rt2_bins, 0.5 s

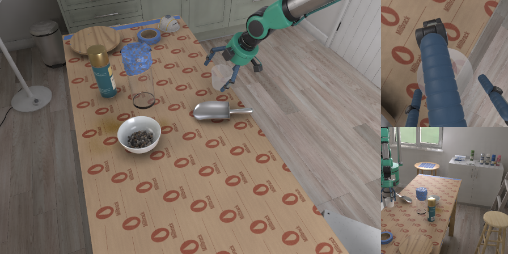R 912 -247 51, 42 -12 -90, 42 -85 31, 128. Camera 670 599 748, 26 -60 -76, -91 -41 1

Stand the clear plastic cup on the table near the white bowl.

0 128 128 128 128 128 128 107
